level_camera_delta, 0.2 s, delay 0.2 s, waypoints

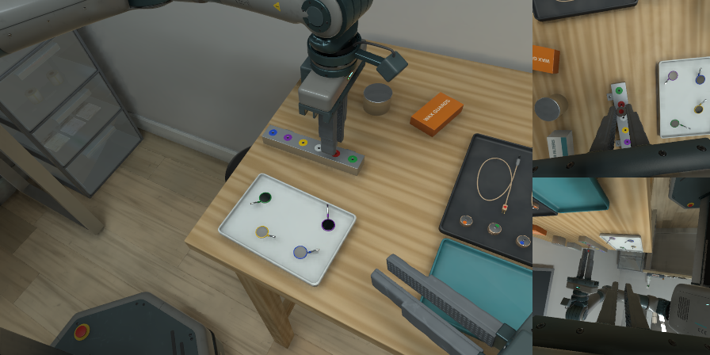R 72 422 158, -63 21 75, -77 0 -64, 14. L 35 519 437, -2 100 1, -50 0 -86, 20. Camera 572, -12 81 58, 99 15 0

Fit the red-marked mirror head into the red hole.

R500500500501500501500 L500508500500500500514
